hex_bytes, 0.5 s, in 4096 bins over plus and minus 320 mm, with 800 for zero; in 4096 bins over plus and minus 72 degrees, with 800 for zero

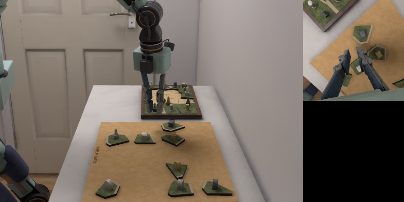R 13 459 1158, 6 99 12, 91 -1 -41, 20. Base. Camera 553, 0 36 93, 100 -1 0

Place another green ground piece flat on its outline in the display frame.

64F7F88188337E465DDA1800800800
